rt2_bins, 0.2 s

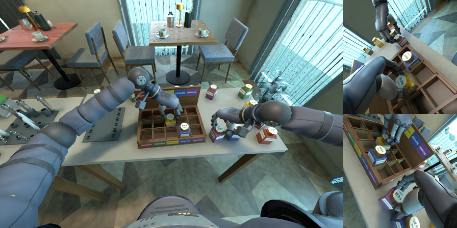R 408 -239 85, 0 0 -100, 85 52 0, 31, tips 15 22 125, 24 68 126, 6 69 126, -10 40 66, -22 40 59. L 483 -32 94, 0 -2 -100, 12 99 -2, 29, tips 14 -24 124, 24 -68 125, 7 -69 125, -10 -43 55, -22 -42 51. Base. Head -5 51. Camera 126 -6 553, 63 -5 -78, -9 -100 0

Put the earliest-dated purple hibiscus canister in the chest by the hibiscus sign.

0 128 128 128 128 128 128 214 129 135 127 127 125 127 128 125 127 128 128 126 128 128 127 128 128 127 128 128 128 216 128 134 130 128 126 129 128 124 130 128 128 128 128 128 128 128 128 128 128 128
